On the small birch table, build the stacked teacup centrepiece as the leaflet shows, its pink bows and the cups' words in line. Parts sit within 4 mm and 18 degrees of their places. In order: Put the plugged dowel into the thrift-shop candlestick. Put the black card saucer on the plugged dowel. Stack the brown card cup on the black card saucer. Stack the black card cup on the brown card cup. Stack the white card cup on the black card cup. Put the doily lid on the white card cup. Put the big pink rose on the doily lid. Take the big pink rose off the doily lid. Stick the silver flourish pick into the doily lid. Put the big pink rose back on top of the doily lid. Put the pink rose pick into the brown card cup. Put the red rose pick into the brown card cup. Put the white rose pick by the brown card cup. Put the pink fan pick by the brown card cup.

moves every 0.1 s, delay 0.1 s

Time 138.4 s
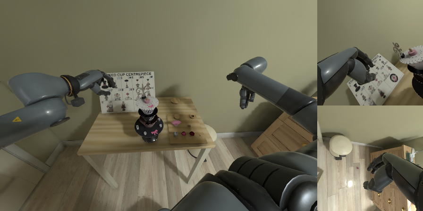C538 R614593367497591458567533567039t517519623i526574625m506575625r487540567e614556281 L445553348520582554472557423019t517471623i525435624m506435624r487460567e380540227 E466539

R448513504512503504500t500498500i500502500m500502500e501509495 L486458470500492500500
R449513504512502504500t500494500i501505500m500506500e500509498 L486459471500492500500
R449513504513502503500t500498500i500502500m500502500e499507501 L486459471499493500500
R450513504512502503500t500493500i501506500m500506500e499505502 L486459470499493500500
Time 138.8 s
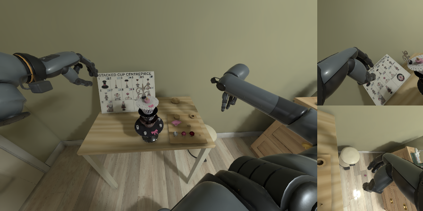C538 R591599370491597477568523570048t517515623i526579625m506579625r487540567e614559280 L439534335513582556482558420019t517471623i525435624m506435624r487460567e379530213 E466539

R454511504511502503500t500498500i500502500m500501500e498502506 L486459470500492500500
R466508503508501503500t500495500i500505500m500504500e498501506 L486459471500492500500
R478506502505501502500m500503500e499499504 L486458471500492500500
R490503501503501501500 L486459471499492501500
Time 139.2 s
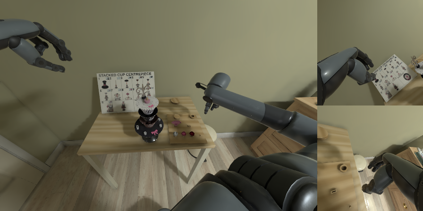C538 R573603372488599491569515571057t517510623i527583625m506583625r487540567e614559283 L432516322507582557491558419019t517471623i525435624m506435624r487460567e382522200 E466539

L486459471499492501500
L486458471500492500500
L486459471500492500500
L485459471500492500500e508489488
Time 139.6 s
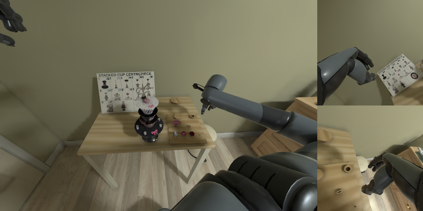C538 R572604372487599493569514571060t517509623i527585625m506585625r487540567e614559283 L425498310499582557501557418019t517471623i525435624m506435624r487460567e385518193 E466539

L485460471500492500500
L487464474499493500500
L490470479499494500500
L494482488
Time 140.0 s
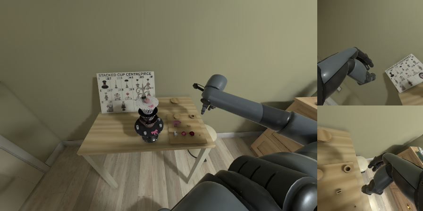C538 R572603372487599493569514571060t517509623i527585625m506585625r487540567e614559283 L419481298493582557510557418019t517471623i525435624m506435624r487460567e387514191 E466539

hold
hold
hold
L500500500
B500500497
